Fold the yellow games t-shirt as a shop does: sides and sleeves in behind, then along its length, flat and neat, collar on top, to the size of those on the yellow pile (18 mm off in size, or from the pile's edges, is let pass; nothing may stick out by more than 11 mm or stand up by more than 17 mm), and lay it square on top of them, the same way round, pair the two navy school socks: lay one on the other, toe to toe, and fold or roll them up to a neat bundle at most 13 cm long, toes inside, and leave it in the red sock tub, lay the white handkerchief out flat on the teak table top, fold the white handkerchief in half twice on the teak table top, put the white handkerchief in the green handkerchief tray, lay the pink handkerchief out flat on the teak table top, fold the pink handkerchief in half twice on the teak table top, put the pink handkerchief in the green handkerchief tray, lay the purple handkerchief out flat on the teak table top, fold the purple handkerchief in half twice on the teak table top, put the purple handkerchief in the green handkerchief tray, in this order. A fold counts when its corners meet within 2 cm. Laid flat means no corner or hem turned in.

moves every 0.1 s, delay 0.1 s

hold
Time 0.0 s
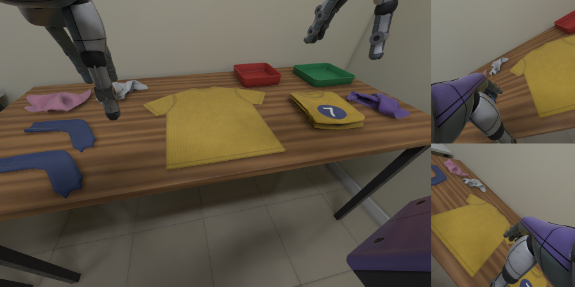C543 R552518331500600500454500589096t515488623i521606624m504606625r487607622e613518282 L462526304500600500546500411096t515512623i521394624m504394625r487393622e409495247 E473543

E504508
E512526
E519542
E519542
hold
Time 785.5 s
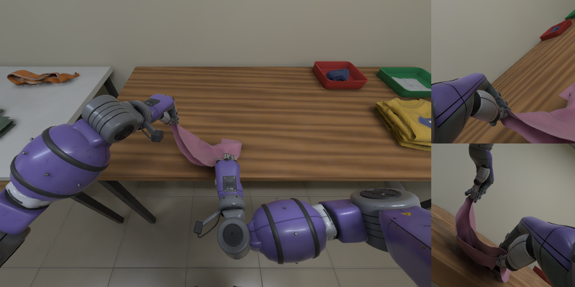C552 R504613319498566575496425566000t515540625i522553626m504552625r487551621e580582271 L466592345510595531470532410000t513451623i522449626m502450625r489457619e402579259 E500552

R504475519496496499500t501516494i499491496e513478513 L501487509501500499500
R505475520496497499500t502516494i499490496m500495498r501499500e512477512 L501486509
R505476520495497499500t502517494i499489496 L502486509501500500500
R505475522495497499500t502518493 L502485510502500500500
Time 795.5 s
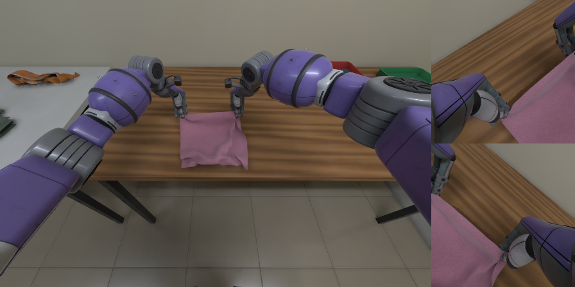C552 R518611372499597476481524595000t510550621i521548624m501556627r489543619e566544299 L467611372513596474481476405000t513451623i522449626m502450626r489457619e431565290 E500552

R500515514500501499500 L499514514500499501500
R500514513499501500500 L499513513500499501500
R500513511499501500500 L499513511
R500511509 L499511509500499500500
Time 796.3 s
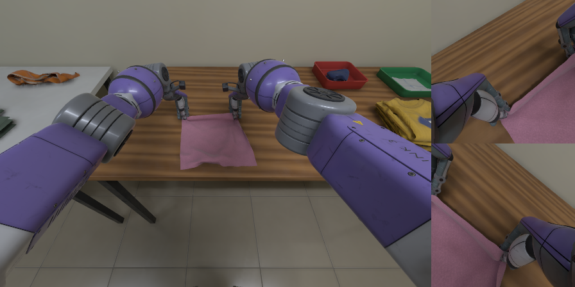C552 R518621380500596473483526595000t510550621i521548624m501556627r489543619e538549300 L467621380513595471483474405000t513451623i522449626m502450626r489457619e449553299 E500552

hold
hold
hold
hold
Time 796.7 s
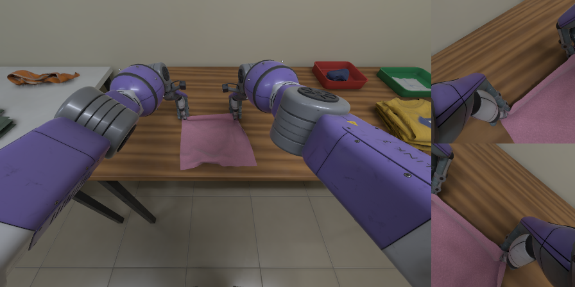C552 R518621380500596473483526595000t510550621i521548624m501556627r489543619e536549299 L467621380513595471483474405000t513451623i522449626m502450626r489457619e451551299 E500552

hold
hold
Le495505498
hold
hold
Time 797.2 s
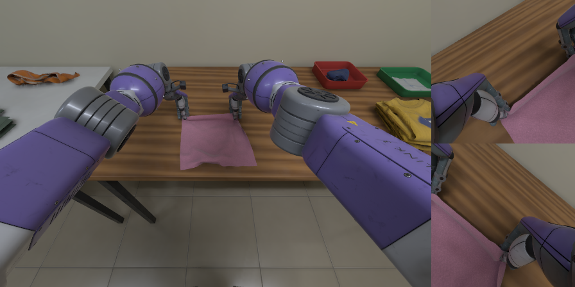C552 R518621380500596473483526595000t510550621i521548624m501556627r489543619e536548299 L467621380513595471483474405000t513451623i522449626m502450626r489457619e451551299 E500552

hold
hold
hold
hold
R501498506504501500500t510533478i497478488m504482490e524502501 L500500502504499501500t508463476i495528485m503513492
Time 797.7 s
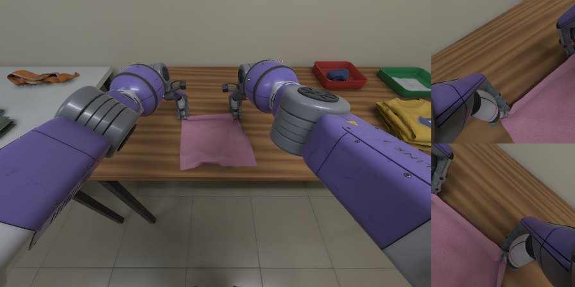C552 R518621380500596473483526595000t510550621i521548624m501556627r489543619e536548299 L467621380513595471483474405000t513451623i522449626m502450626r489457619e451550300 E500552

R501499505508502500500t508520488i498488493m504488493r499505501e550503502 L500500502508498503500t506477487i497517492m503507495r499494501
R501502500509502500500t505497499i499503499m501497496r499512502 L501502500510498504500t503501498i499500499m501496498r499487502
R500502498510502500500t503490503i499505501m498495497r499510502 L501500501511498504500t501507501i499500499m499500499r499491503
R500501500511502501500t504482504i499512502m500500497r499512501 L501501500511498504500t502515502i499494499m500495499r500490502
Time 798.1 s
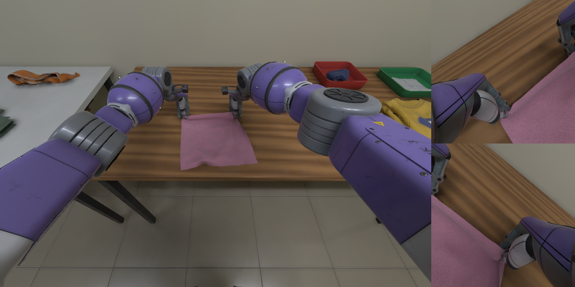C552 R518621381500598482485518597000t511550621i523548624m504559628r488548620e550549300 L467621381509598481486482403000t513451622i522447626m504447626r488451620e442561295 E500552

R499500501511502501500t506483505i499511502m501498498r500506501 L501501500511498504500t503513503i498497499m500498500r500497501
R500500501509502501500t504483502i498513500m500506499r500509500 L501500501511498504500t503517502i498491499m500492499r500493500
R501500502508501500500t501497500i499503500m500502500r500503500 L501500502510498503500t501505500i499494499m500497500r500497500
R503500503507501500500t499496499i500504500m500507500r500507500 L500500504507499502500t499505500i500491500m500493500r500492500
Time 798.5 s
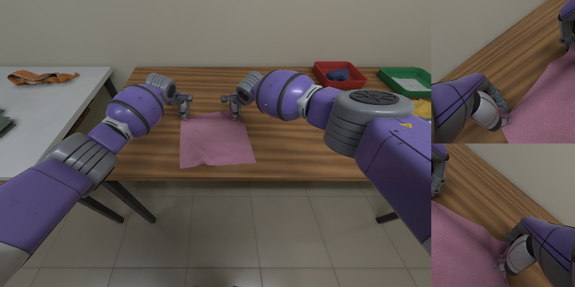C552 R518621382499600498488502599014t516531625i521562626m504559625r488559622e560550299 L467621382503600497489498401009t516466625i521442625m504442625r488443622e435569289 E500552

R505501505505501500500t499501499i501500500m500504500r500503500 L498501505505500502500t499501500i501497501m500497501r500496500
R507501506t499495500i501506500m500508501r500507500 L498500506t499506500i501494501m500492500r500491500
R509500507m500505500r500505500 L497500506t500506500
R510499506m500504500 L497499506i500496500
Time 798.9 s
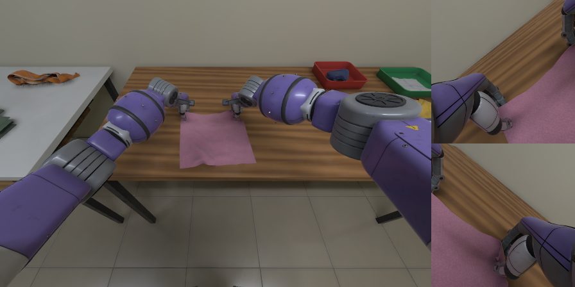C552 R521621385500600505489495599022t515528624i521566625m504566625r488566621e562550298 L467622384501600505490505401021t515471625i521435625m504435625r488435622e435571288 E500552

R510499506 L497499505
R509497505 L497497505
R507494504t500498500i500501500m500502500r500502500 L497494505t500502500i500498500m500498500r500498500
R506488504 L499488504
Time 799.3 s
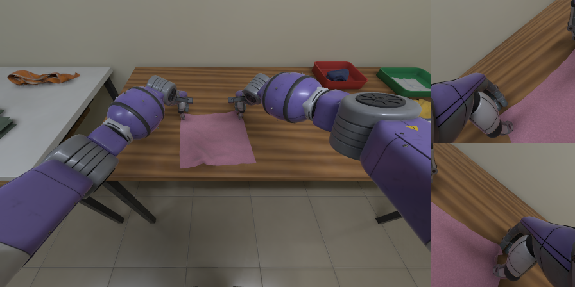C552 R524621387499600505489495599030t515525625i521569626m504570625r488570622e562550298 L465621387501600505490505401030t515476625i521431625m504431625r488430622e436569290 E500552

R503483503t500498500i500501500e506488502 L500483502t500502500i500498500m500498500r500498500
R499479501t500497500i500503500m500502500r500502500e506485503 L500479501t500502500i500498500m500498500r500498500
R496477498r500502500 L501478498500499500500t500502500i500498500m500498500r500498500
R496479491500501500500t500497500m500502500r500503500 L502479490500498500500t500502500i500498500m500498500r500498500e486498497
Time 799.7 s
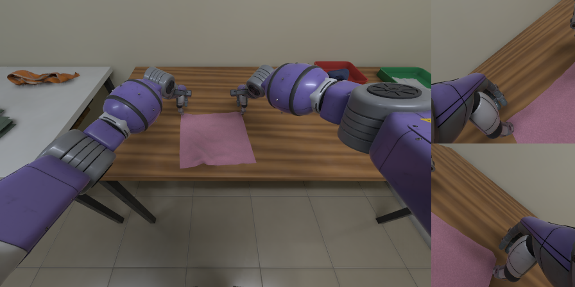C552 R526614388500600505489495599034t515523625i521571626m504572625r488572622e565546299 L465614388501600505490505401034t515478625i521428625m504429625r488428622e435566291 E500552

R497485482499503500500i500502500m500502500 L502485479498497500500t500502500i500498500m500498500r500498500
R498487475498504500500t500498500m500502500r500502500 L501487472498497500500t500502500i500498500m500498500r500498500
R499487473498504500500t500498500i500502500m500502500 L501487469498496500500t500502500i500498500m500498500r500498500
R501489470497504500500t500498500i500502500m500502500r500502500 L501489467497496500500t500503500i500498500m500498500r500498500
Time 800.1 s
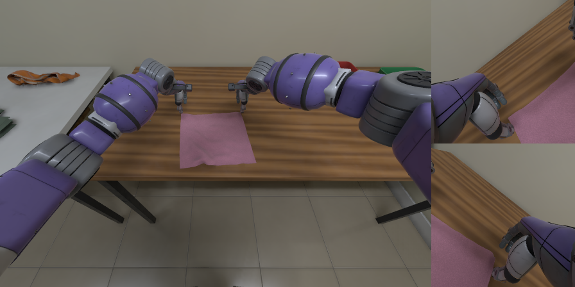C552 R524607382500600504493496600039t515520625i521574626m504574625r488575622e572541298 L466607380500600504494504400039t515480624i521426625m504426625r488425622e428568288 E500552

R502490468497504500500t500498500r500502500 L502491466497496500500i500498500m500498500
R505494467497503500500t500498500i500502500m500502500r500502500e522491491 L501495465497496500500t500502500i500498500m500498500r500498500
R508498466496502500500t500498500m500502500r500502500e522492490 L501498464496497500500t500502500i500498500m500498500r500498500
R510500465496501500500i500502500e523495488 L500500465496499500500
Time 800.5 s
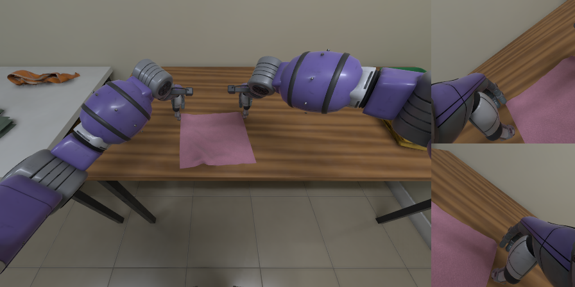C552 R526602368500600501498499600044t515518624i521576626m504576625r488577622e582538294 L466603366500600502500502400044t515483624i521423625m504423625r488423622e421572282 E500552

R511500464496501500500t501498500m500502500r500502500 L500500466496500500500t500502500i500498500m500498500r500498500
R511500465496500500500 L499500468496500500500i500499500
R510501466496500500500t500498500i500502500 L500501470496500500500t500502500i500499500
R509502469497500500500r500501500 L500501474497500500500
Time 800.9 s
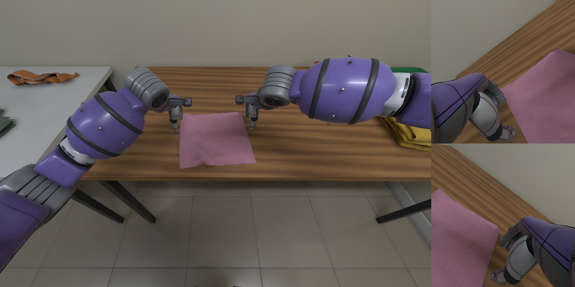C552 R530602353500600497500503600048t515516624i522578626m504579625r488579622e592536288 L466602351500600497501497400048t515485624i521421625m504421625r488421622e415575276 E500552

R509501473497500500500t500499500 L499501477497500500500e490501492
R505500484 L499500486
hold
R500501500
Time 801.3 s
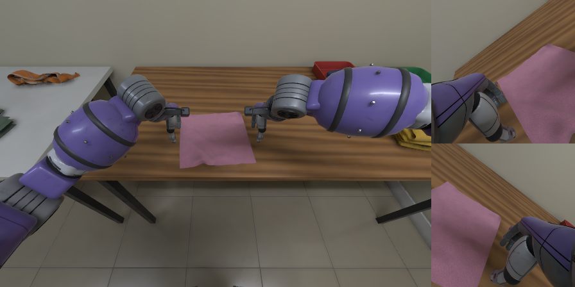C552 R533602342500600494500506600050t515514624i522579626m504579625r487580622e598536284 L466602342500600494501494400050t514486624i521421625m504421625r488421622e412576273 E500552

hold
R500501498 L501501498
R497505490500499500500e501499499 L505505488500499500500
R495511481500498500500 L510511477
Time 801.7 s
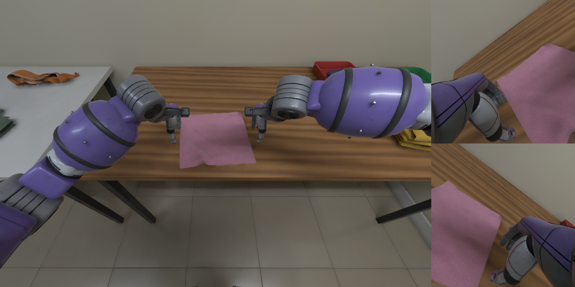C552 R533602342500600493500507600050t515514624i522579626m504579625r487580622e598536283 L466602341500600493501493400050t514486624i521421625m504421625r488421622e412576272 E500552

R493515475500497500500 L514515469500498500500
R492519472500497500500 L516518465500497500500
R492520474501496500500 L515519467500497500500
R493521476501496500500 L513521471500497500500
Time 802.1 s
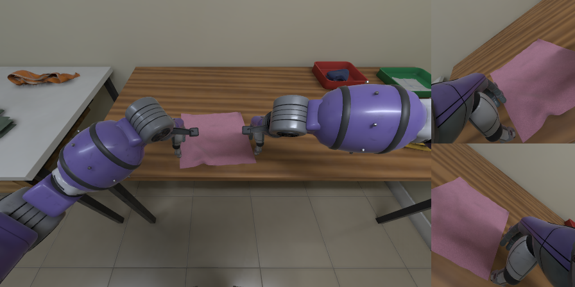C552 R531608332500600494496506600050t515514624i522580626m504579625r487580622e599539282 L471608329501600494504494400050t514486624i521421625m504421625r488421622e412581267 E500552

R496520484500497500500e500509498 L509521481500497501500
R498520491500497500500e498507500 L506520489500497501500
R499517497 L502517496
R500516499 L500516499
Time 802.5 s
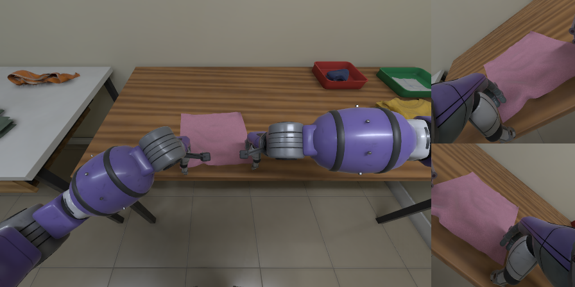C552 R529617325500600495491505599050t515514624i522580626m504579625r487580622e600544281 L475617321500600494509494401050t514486624i521421625m504421625r488421622e414586262 E500552

R500512500 L500513500
R500510499 L500510500
R500505500 L500505500
R500502500
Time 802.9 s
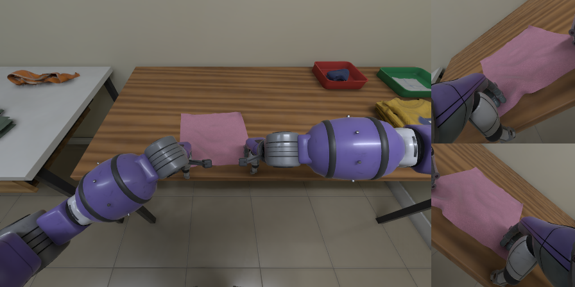C552 R528622324500600494490506599050t515514624i522580626m504579625r487580622e599547280 L476622320500600494509494401050t514486624i521421625m504421625r488421622e414588259 E500552

Ri499500500
Rm500501500
L500501499
R500502497499501499500 L499502497500501499500
R500502494499502499500 L498502495i499499500
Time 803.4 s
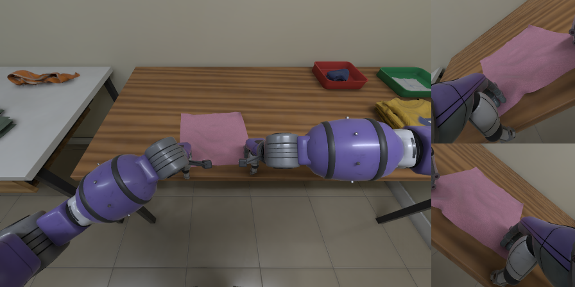C552 R528623325500600495490505599050t515514624i521579625m504579625r487580622e599547281 L476623320500600494509494401050t514486624i521421625m504421625r488421622e414588259 E500552

R500502491499502500500 L498502494500501500500m501500500
R500502488500502500500 L497502492501502500500
R500504485505502500500 L497504490505503500500
R500505484510503500500i500498500 L496505489510502501500i500501500
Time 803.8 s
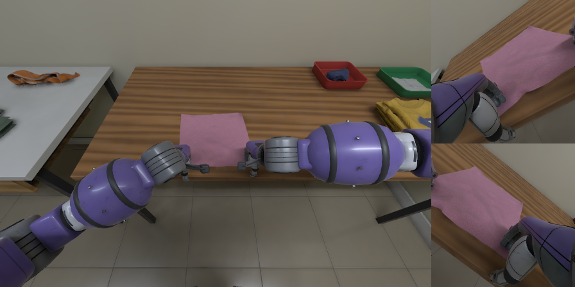C552 R528623321500600495493505600051t515514624i521580625m504580625r487580622e599548280 L475623318501600496507496400051t514486624i520420625m504420625r488421622e412588257 E500552

R499505483513503500500 L496505487513502501500
R499506483515502500500i501498500m500499501 L497505487515502501500
R499507484516502500500 L497506489516502500500m499501501
R500507486516502501500 L497506490517502500500
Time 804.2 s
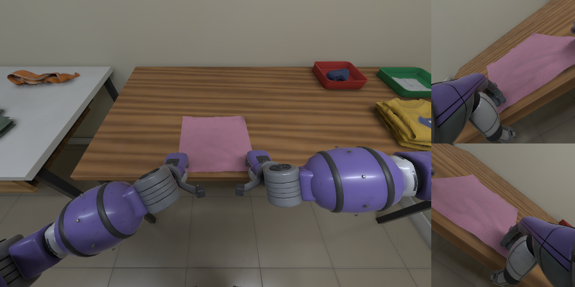C552 R528624316500599514497486599050t515514624i521579626m504580625r487580622e600555276 L473624314500599515503515401051t514486624i520421625m505420625r488421622e407589248 E500552

R500508488517502501500 L497507491517502500500
R499508490517502500500i500501500m500497500 L498507493517502500500
R499508494517501500500m500496499 L499507496518501500500
R500508497517500500500 L500507498518500500500
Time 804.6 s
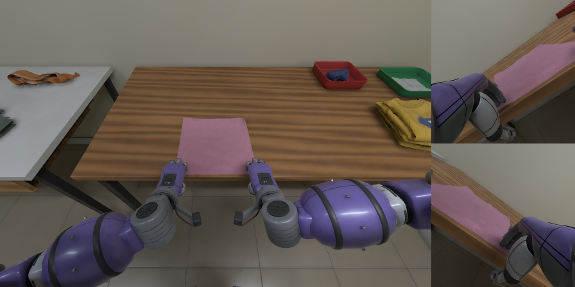C552 R528626312500592539500461592051t515514624i521579626m504582626r487580622e598565271 L472626311500592539500539408051t514486624i520421625m504419626r488420622e403589237 E500552

R501507498518500500500i499500500m501496499 L500506499518500500500m500502499
R500506498517500500500 L500505499517500500500m500502499
R500505500517500500500m500497500 L500506500517500500500
R500505500516500500500 L500506502516500500500m500499500
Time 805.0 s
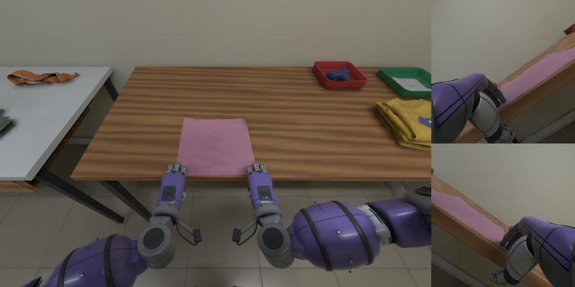C552 R528628312500579561500439579050t515514624i521580625m505579625r487580622e595573267 L472628311500579561500561421050t514486624i520421625m504421625r488420622e405591229 E500552

R500505501515500500500 L500506502515500500500
R500505501513500500500 L501506502513500500500
R500504501508500500500 L500504501508500500500
Li501500500
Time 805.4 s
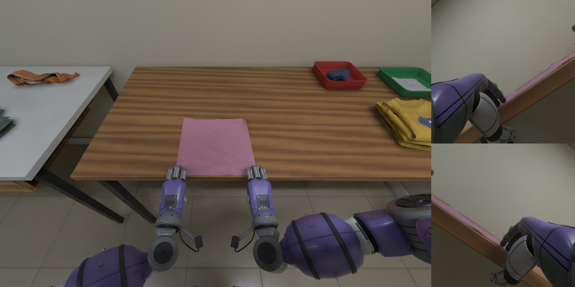C552 R528630312500564577499423564049t515514624i521579625m504578625r487580622e591579265 L472630313500564577500577436051t514486624i520420625m504420625r488420622e408594227 E500552

Rm500500499
L500500501500500500500
Li500501500
hold
R500497502 L500497501
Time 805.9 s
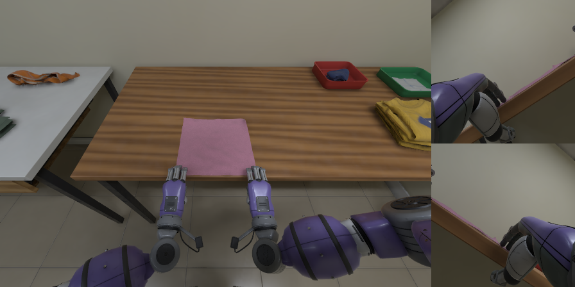C552 R528630313500562578500422562050t515514624i521580625m504579625r487580622e591579265 L472630313500561579500579439051t514486624i521420625m504420625r488420622e409594227 E500552

R500494503500500501500i501500500m500500501 L500494502
R500494504 L500494503
R500496504 L500496504
R500498503m500501500
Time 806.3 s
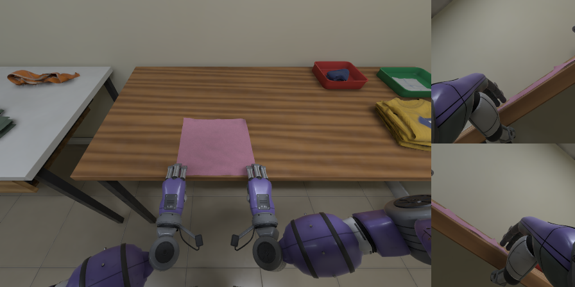C552 R528628314500562578500422562050t515514624i521579626m504579625r487580622e591579265 L472628314500562579500579438050t514486624i521421625m504420625r488420622e408594227 E500552

hold
hold
hold
R499502502501500500500 L500502501
R499504503501500499500e495501504 L500504502
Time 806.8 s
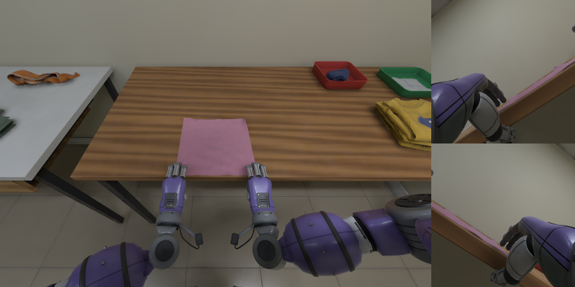C552 R528628314500562579500421562050t515514624i521579626m504580625r487580622e591578266 L472628314500562579500579438050t514486624i521421625m504420625r488420622e408594228 E500552

R500506502 L500506502
R500506500 L500506501
R500505499 L500504499
R500502499
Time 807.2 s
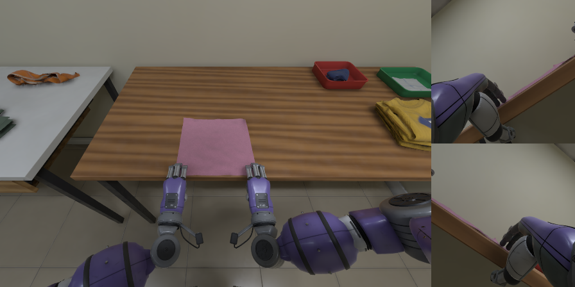C552 R527630315500561579500421561050t515514624i521580626m504580625r487580622e590579266 L472630315500561579500579439051t514486624i521421625m504420625r488420622e409595228 E500552

R500501498 L500501498
R500500497t500503500i499497500m500497500r500497500 L500500497t501497500i500503500m500503500r500502500
R500499495t500505500m500498500r500495500 L501499495t501495500m500502500r500505500
R500498495t501516498i499491499m500495499r500495500e503502494 L501499495t501484498i500509499m500505499
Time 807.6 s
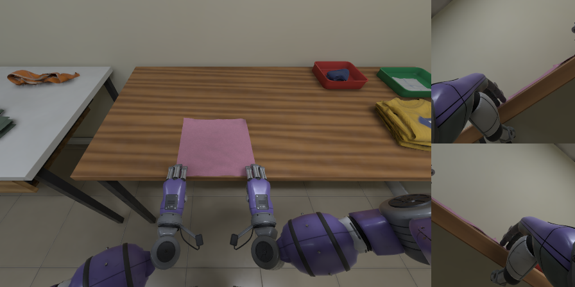C552 R527630314500561579500421561049t515516625i521579626m504580625r488578622e590579266 L472630314500561579500579439049t515485624i521421625m504421625r488421622e409594228 E500552

R500498496t500503500i500496500m500495500 L500498496t500497500i500504500m500504500
R500498498t500506499i500495499m500497499r500496500 L500498498t500494499i500505500m500503500r500504500
R501498499t501517496i500487498m500493499r500495500 L500498499t501483496i499513498m500507499r500505500
R501498499t500502500i500496500m500496500 L500498499t500498500i500504500m500504500
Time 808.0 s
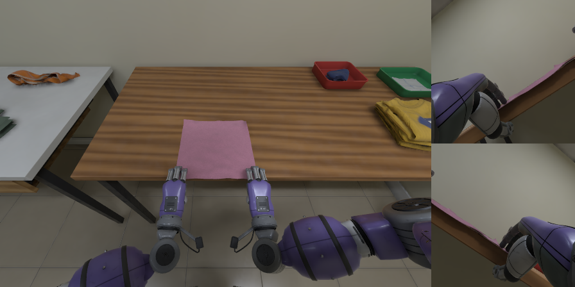C552 R527629313500561579500421561035t515525624i521574625m504575625r488573622e591580264 L472629312500561579500579439036t515476624i521425625m504425625r488427622e409594227 E500552

R500498499i500497501m500496501r500497500 L500498499i500505500m500504500r500503500e498499502
R500499499t499494503i500503501m500497501r500496500 L500498499t499506503i500498501m500504501r500504500e498499503
R500498499t499499501m500495500 L500497499t500501501i500499500r500504500
R500497498t500503501m500494500r500495500 L500497498t500497500m500505500r500505500
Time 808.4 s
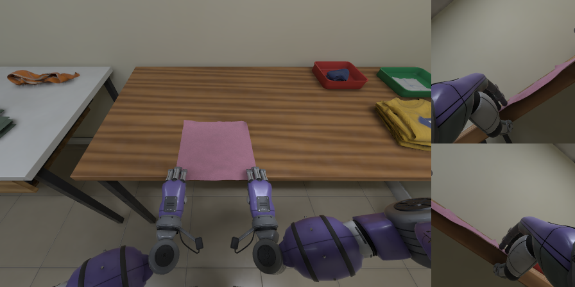C552 R528628312500561579499421561029t515527624i521572626m504571626r488568622e591579264 L472628312500562579500579438029t515473624i521428626m504430626r488432622e408594227 E500552

R500497498t500504500m500494500 L500498498t500496500m500506500r500504500
R500498499t500505500m500494500r500495500 L500498499t500493498i500505499m500502499r500502500
R500498499t500506499m500494499r500495500 L500498499t502480493i500514497m500505497
R500497499t500505500m500493499r500495500 L500497499t500498500i500504500m500505499r500505500
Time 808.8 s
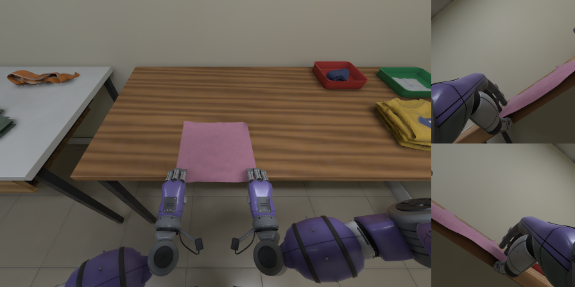C552 R528627312500561579500421561023t515532625i521574626m504565626r488562622e592579264 L472627311500562579500579438020t515467623i521430625m504435625r488436622e408593227 E500552

Rt500504500m500493499r500495500 L500497500i500502501m500503501
R500498500t500503500m500494500r500495500 L500497500t499507504i500500502m500502502r500506500
R500498501t500504500m500494500r500495500 L500498501t500501501i500503500m500504500r500506500
R500498501t500504500m500493499r500495500 L500498501t500497500i500505500m500505500r500506500
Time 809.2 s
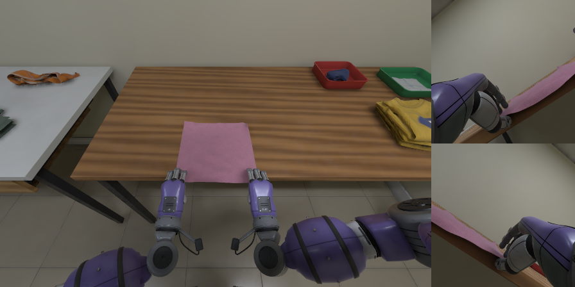C552 R528626311500561579499421561015t515537625i521574626m504559626r488556622e592579264 L472626311500562579500579438014t515466624i521436626m504439625r488442622e407593227 E500552

Rt500504500m500493499r500495500 Lt500495500i500506500m500505500r500506500
Rt500505500m500492499r500495500 Lm500505500r500506500
Rt500506500m500497499r500494500 Lt500496500i500506500m500505500r500506500
Rt500509497i500493499m501495497r500504499 Lt500496500i500506500m500506500
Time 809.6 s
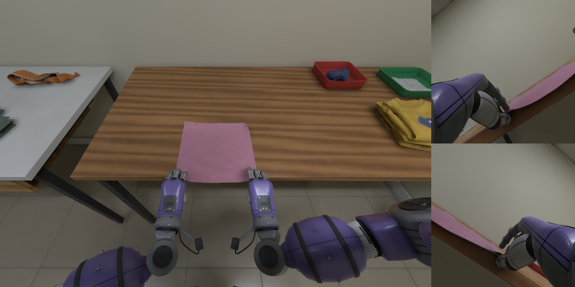C552 R527625312500561579499421561009t515540625i521574626m503555627r487551622e593578264 L472625311500561579500579439003t515461624i521442626m504445626r487448623e407593227 E500552

R501502501m501495497 Lt500496500i500506500m500506500
Ri500494499 Lt500494500i500507499m500507499r500502499
Rm500494498 Lt500493499i500508498m501502498
Rr500499500 Lt501490496i499508497m501506497r501503498
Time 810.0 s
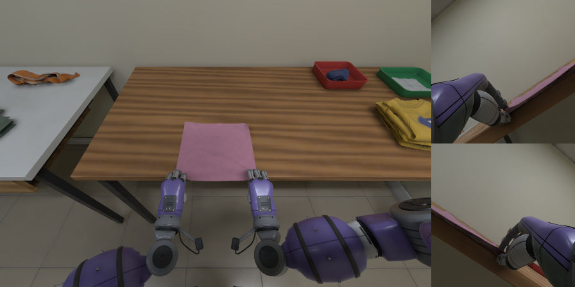C552 R527625312500561579499421561002t515544624i521567625m504555626r487555621e593578264 L473625311500561579500579439000t515461626i522446627m503447627r487451623e407593227 E500552

Rr500499500 Lt503472487i498518492m501512494r501505498
Lt505458476i497526487m501517492r502507497
Lt507453471i498529484m502518490r501506497
Lm502518490r501505497
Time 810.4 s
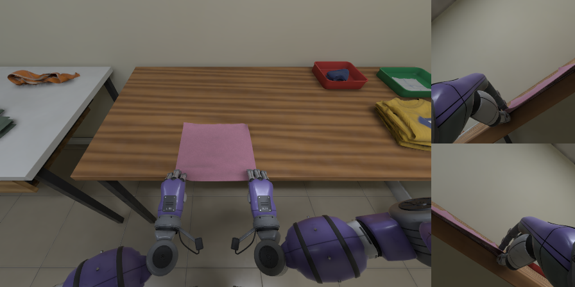C552 R527625312500561579499421561002t515544624i521566625m504555627r487555621e593578264 L473625311500561579500579439000t515459625i520446626m505447627r488455621e407593227 E500552

Lt506456473i498529485
Lt505461478i498526488m501516492
R501500501 L499502501t504466482i498523490m501515493r500499501
R501495502497500500500 L499497502497499500500t503471486i498520491m502513494r500498501
R501489502495500501500 L499491502494499500500t502476490i499517493m503511495
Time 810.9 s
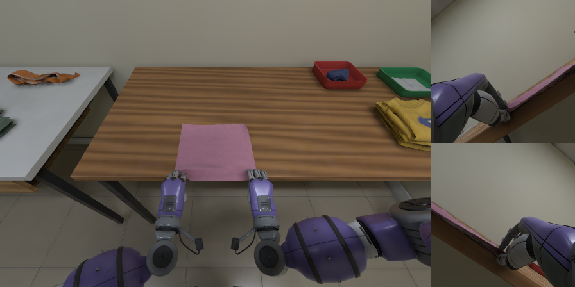C552 R527625311500561579499421561002t515544624i521566625m504555627r487555621e593578264 L473625311500561579500579439000t515458625i521446627m502447627r489458619e407593227 E500552

R500485503493500501500t500506498i500499500 L500486503492500500500t501481493i498514495m501510496r499498501
R500483504492500500500e508485506 L500484504492500500500i495513495r499498501
R500482506490500500500t500506498 L500483506490500500500t500478492i494513495m500510495
R500482508488500500500t500507498i500499500m501495498 L499482508488500500500t502476491i497514494m501510494
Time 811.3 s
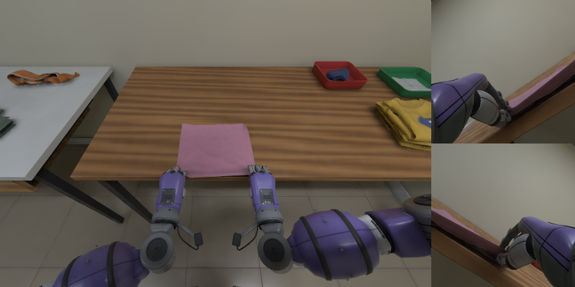C552 R528620312500569573500427569000t516546623i521566625m504553626r487555621e596574265 L472620312500569573500573431000t515460625i523448626m503449628r488455620e405592228 E500552

R500481511485500500500t499507497i500498499r500499500 L499481511485500500500t502474490
R500480515484500500500t499508497i500497499m500494497 L499481515484500500500t502474490i496515494m502511495r500501500e499496526
R500481519483500500500t499509496i500496499 L500481519482500500500t502473489i495516493e502495534
R500482522482500500500t499510496m500493497 L499483522481500500500t502472489i496518493m501511495e505494538
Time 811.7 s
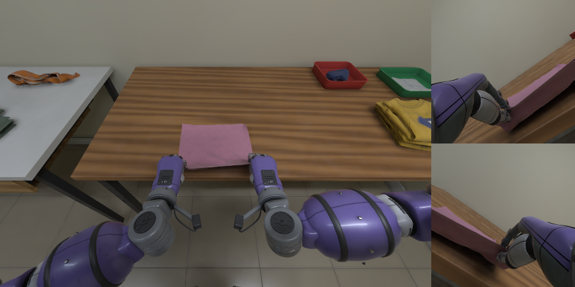C552 R528613317500582557500443582000t517547623i521565624m504554626r487554621e600565269 L472613317500582557501557418000t516459625i523447627m503449627r488455621e404590235 E500552

R500485523481500500500t499511495i500496499 L500485523481500500500t503471488i499519492m500511494e507494538
R500487523481500500500t499511495i500495499 L500488523482500499500t502470487i497519492e510493538
R500490523482500500500t499511495m501494497 L500490524482500499500t503470486i498520491
R500493523483500500500t499511495i500493498m501494497 L499492524483500500500t503469486i500521491m501511494r501501499
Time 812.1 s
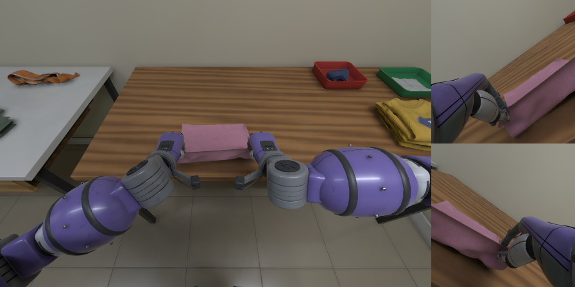C552 R527606325500594533500467594000t518550622i521565625m503552626r487554621e601554275 L472607325500595532501532405000t515458625i519447626m504450627r488456620e407588251 E500552

R499493525483500500500t499512495m501494497e493478516 L499493525483500500500t503468485i499522491m500512493
R499494525483500500500t499513494i499492498r500499500 L500495525483500500500t503468484
R500496525483500500500t499514493i499491497m501493496 L500496526483500500500t502467484i498523490
R500498523484500501500t499515493i499490497 L499497524484500500500t502466483i497523490m502511494
